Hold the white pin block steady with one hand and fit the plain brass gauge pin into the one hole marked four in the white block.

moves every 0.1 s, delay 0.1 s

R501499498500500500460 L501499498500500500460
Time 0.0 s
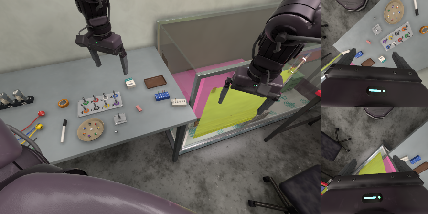C552 R564594327500600500408500538110e597510262 L454588369500600500408500538110e414501305

R497498503502498500460 L505498500501502499460
R491497510505496500460 L512497503503506497460
R485495517508493500500 L521497506504511495460
R481493524511490500460 L528496509505514493465
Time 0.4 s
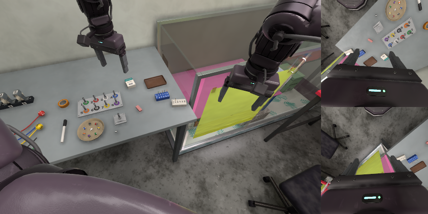C552 R561593331500600505406499534087e596510262 L457587370503600502410502544082e414501305

R479492527513489501460 L531495510506515491500
R478493528513489501460 L532495510506516491500
R478493528513489500461e490499508 L533496510506516491500
R478493528513489500500e490499507 L533497510507516491500
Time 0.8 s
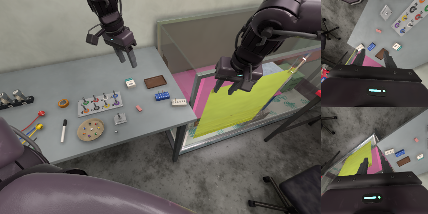C552 R551591344498597523402494517030e594510265 L471586375517598508424508564054e414503307

R477494528513489500500e491503508 L532497509507516492500
R477495528513489501500e492505509 L532498508507516492500
R478495529513489501500 L533499508506516491500
R479496529513489501500 L533501508506516491500
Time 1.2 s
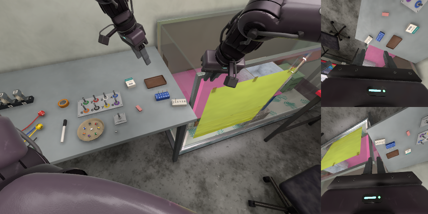C552 R541588357492591540400492499012e590510268 L485585380532594511443509582054e416505310

R478498529513489500500 L533503508506516491500
R478499528513489500500 L533504507506516491500
R479502528513489501500e492511512 L531506506507515491500
R480504529513489501500 L531508504507515491500
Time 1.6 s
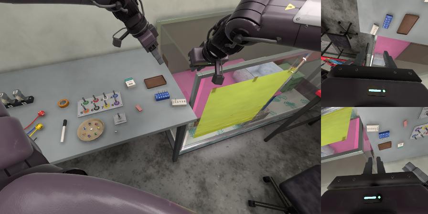C552 R531588371484582555402494481012e586514272 L500587384547588509466508594054e419509314

R482507526513490500500 L528511503506515492500
R485509524512491500500 L525513502506515492500
R489510519509492501500 L519512500505512493500
R494508512507494501500 L512509499503507496500
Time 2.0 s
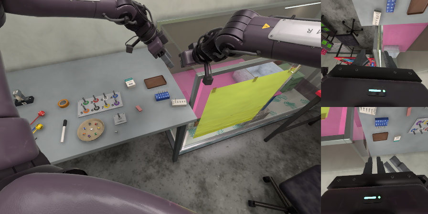C552 R523592383475572565406499466012e584520277 L511593385559581505489502599054e423514320

R497504505504497500500 L507504498502504498500
R500500500502499500500
hold
hold
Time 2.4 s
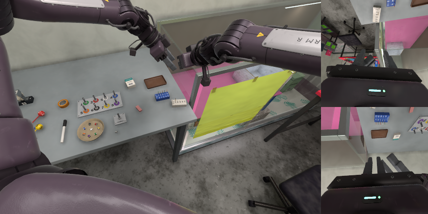C552 R522594385472568568408500462012e583524278 L514595385561579503495500600054e424517321

L500500499
hold
hold
R501499497 L501499497
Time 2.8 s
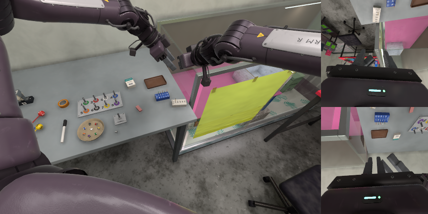C552 R522594385472568568408500462012e584524278 L514595385561579503494500600054e424517321

hold
hold
hold
hold
R500501498 L500501499
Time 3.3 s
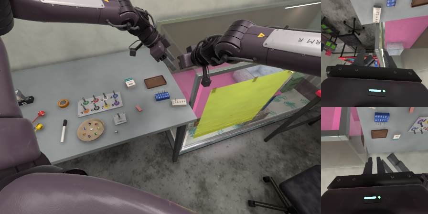C552 R522594385472568568408500462012e584524278 L514595385561579504494500600054e424517321

R500505498e496506502 L501505499e503508502
R501510498e496511501 L501510498e503514502
R501515499e498518501 L500515498e503519502
R501519499e498523502 L500519499e503521502
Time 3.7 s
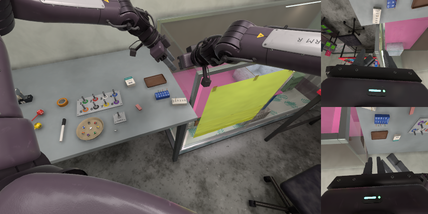C552 R522594385472568568408500462012e583522278 L514595385561579504494500600054e424516322

R501524498e498526503 L501524499e504524503
R500525498e499526503 L501524498e503525503
R500521498e498524502 L501521498e503523502
R501520498e498523502 L500520498e503522502
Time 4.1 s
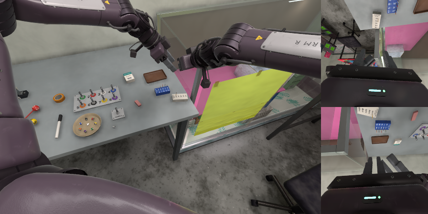C552 R522596385472568568408500462012e583523278 L514597385561579503494500600054e424517322

R501519498e498522502 L500518498e503521502
R501517498e498521502 L500517498e503520502
R500516499e498521502 L500517499e503520502
R500517499e498521502 L501517498e503520502
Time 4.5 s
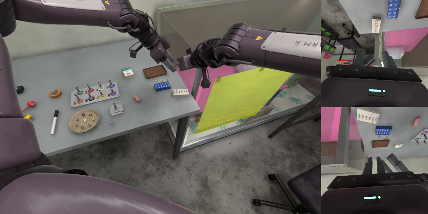C552 R522595385472568568408500462012e583523279 L514597385561579504494500600054e424517322

R501517498e498520501 L501516498e503520502
R501518498e498521501 L500518499e503521502
R501519498e498523502 L500519499e503521502
R500519499e498523502 L500519498e504521502
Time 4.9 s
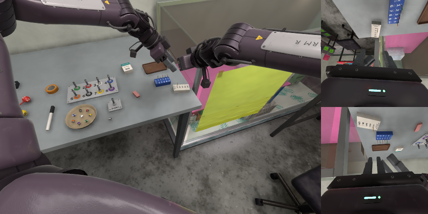C552 R522595385472568568408500462012e583523279 L514596385561579504494500600054e424517322

R501518499e498522502 L501518498e503521502
R501517498e498521501 L501517498e503521502
R501519498e498522501 L500519499e503522502
R500520498e498524502 L500520499e503522502
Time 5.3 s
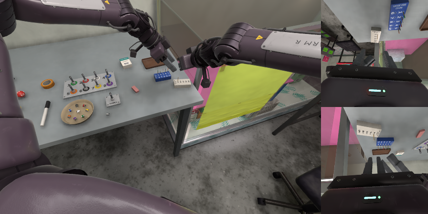C552 R522595385472568568408500462012e583522279 L514596385561579504494500600054e424516322

R500520499e498524502 L500520499e503522502
R501517499e498522501 L501517498e503521501
R501513498e498519500 L501513498e502519500
R500507498e498513501 L500507498e503513501
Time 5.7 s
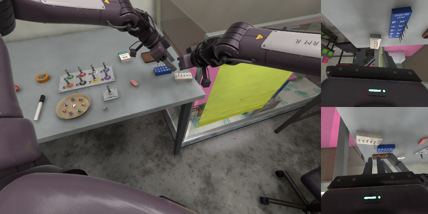C552 R522594385472568568408500462012e583522279 L514595385561579503494500600054e424516322

hold
hold
L501500499
hold
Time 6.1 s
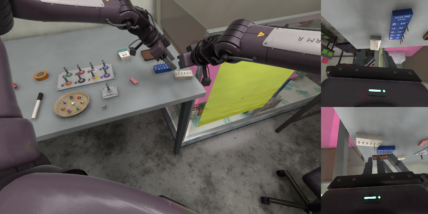C552 R522593385472568568408500462012e583523278 L514594385561579503494500600054e424517322

R501500499
R501500499 L501501499
R500504499 L503505499
R499508500 L505511499
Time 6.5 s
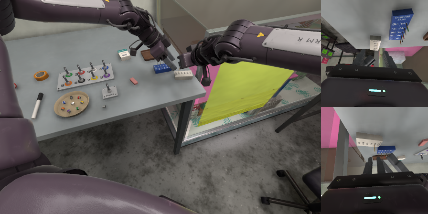C552 R522594385472568568408500462012e583523279 L514595386561579504494500600054e424517322

R498512502 L507517500500500499500
R498514503 L507521501
R498515503 L504523500
R498513504 L503522499
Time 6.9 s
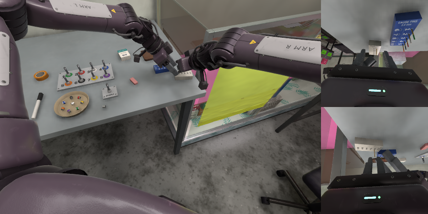C552 R521600387472568567408500462012e582526280 L517603386562579503494500600054e427520324

R498509503 L501517498
R499506501 L500510498
L500504499
hold
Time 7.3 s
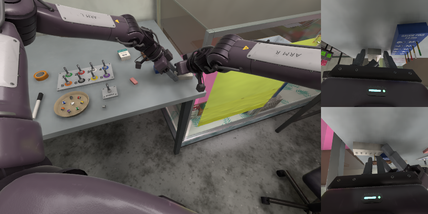C552 R520604388472568568408500462012e580530282 L517610386562578503494500600054e428524326

hold
L500499498500500500476
hold
hold
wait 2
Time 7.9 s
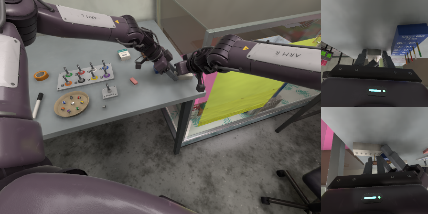C552 R520604388472568568408500462012e580530282 L517610386562578503494500600041e428524326

hold
hold
hold
hold
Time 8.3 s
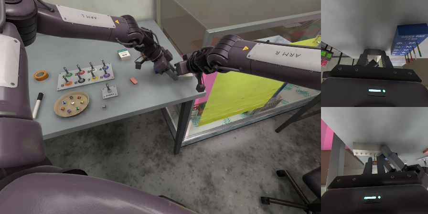C552 R520604388472568568408500462012e580530282 L517610386562578503494500600040e428524326

hold
L501498498
hold
hold
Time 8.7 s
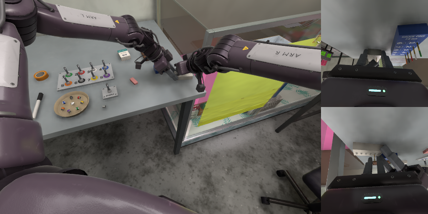C552 R520604388472568568408500462012e580530282 L517610386562578503494500600040e428524326

hold
R500499499
R500499499500500500487
hold
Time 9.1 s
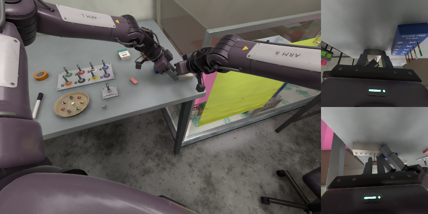C552 R520604389472568568408500462012e580530282 L517610386562578503494500600040e428524326

hold
hold
hold
R501496498
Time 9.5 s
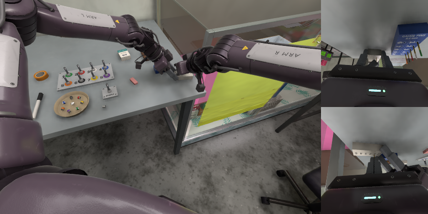C552 R520604388472568567408500462001e580530282 L517610386562578503494500600040e428524326

R501492498e497496500
R500489499
R501488499
R504489499
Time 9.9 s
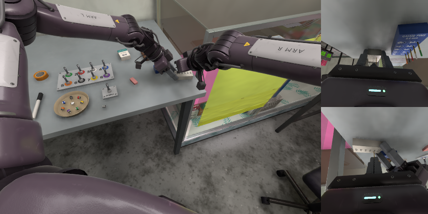C552 R520600389472568568408500462001e580528282 L517610386562578503494500600040e428524326

R509491499
R515494499
R520497500
R518500500 L500499499
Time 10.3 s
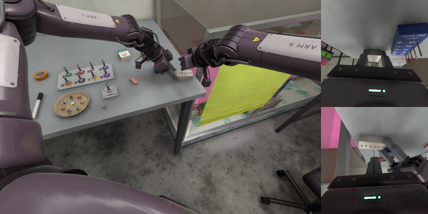C552 R525597389472568568408500462001e582526280 L517610386562578503494500600040e428524326

R513502499
R507503499
R504503499
hold
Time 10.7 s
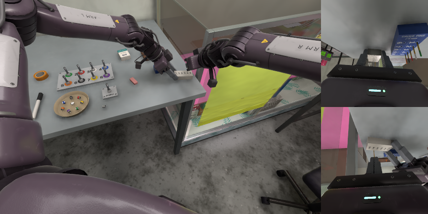C552 R530599389472568567408500461001e585527279 L517610386562578503494500600040e428524326

hold
L501499498
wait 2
L500499499
R501500499e496500502
R501501499
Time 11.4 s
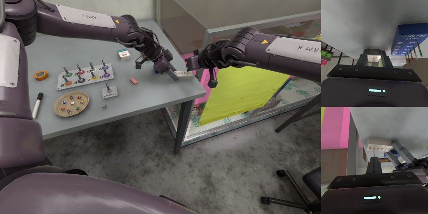C552 R530599389472568567408500462001e586527279 L517610386562578503494500600040e428524326

R500501499
R500501498
hold
R501500499
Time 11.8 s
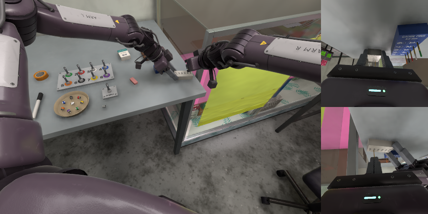C552 R530600389472568567408500462001e585527279 L517610386562578503494500600040e428524326

R501501499
R500502498
R501502498
hold
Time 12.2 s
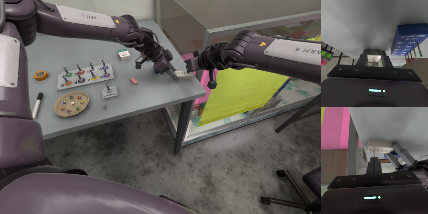C552 R530601389472568568408500462001e585528279 L517610386562578503495500600040e428524326

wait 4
R501499498
hold
hold
R501500498
R501501498
R501502498
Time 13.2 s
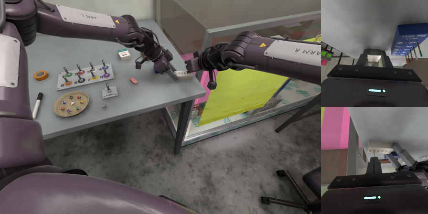C552 R530601389472568568408500462001e585528279 L517610386562578503495500600040e428524326

R501503498
R501504498
R501504498
R501502498
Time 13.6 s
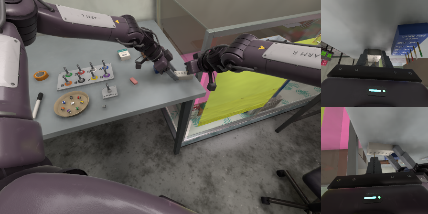C552 R530603389472568568408500461001e585529279 L517610386562578503495500600040e428524326

R501501498
R501501498
hold
hold
R501500498500500500512
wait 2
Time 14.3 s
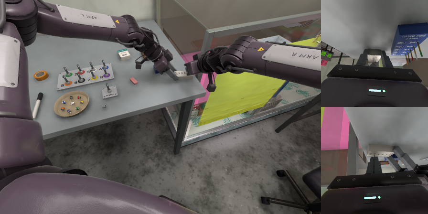C552 R530604389472568568408500461001e586530280 L517610386562578503495500600040e428524326

hold
hold
R500498499
R500496499 L501499498500500500514
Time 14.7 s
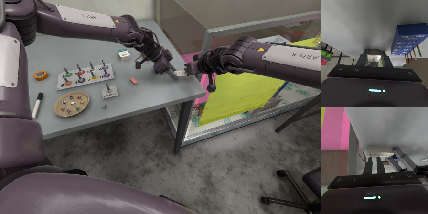C552 R530604389472568568408500462012e586530280 L517610386562578503494500600040e428524326

R501494497
R502490495
R502486494
R502483492
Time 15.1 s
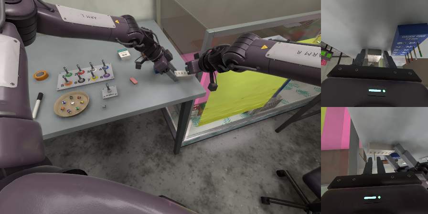C552 R531601388472568568408500462012e587528279 L517610386562578503494500600054e428524326

R504481491e503487494
R505479490500500500527 L498496499
R505478488 L494491498
R505477487 L489484498
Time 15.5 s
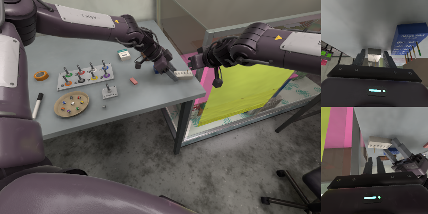C552 R532593384472568568408500462012e589523275 L517610386562578503494500600054e428524326

R505476486 L483476498
R505477486 L478471497
R505478487 L475469497
R505480488e504489490 L473470498500500501500
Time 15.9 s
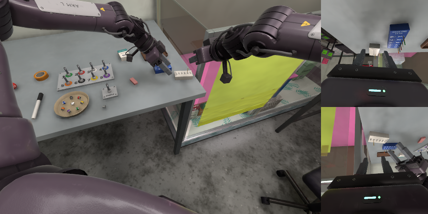C552 R534583379472568568408500462039e593518270 L508599386562578504494500600054e421520322

R505482489 L473471498
R504486490 L476474497
R504490492 L480480498
R502494495 L488487499
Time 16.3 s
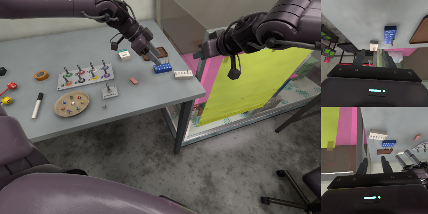C552 R536576375472568568408500462039e596513265 L497587385562579504494500600054e413515316

L495495499
R501499499
hold
hold
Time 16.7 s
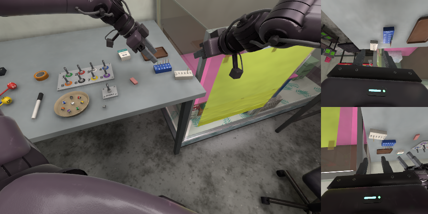C552 R537576374472568568408500462039e596513264 L495585385562579503494500600054e412514314

L501498498
hold
hold
hold
hold
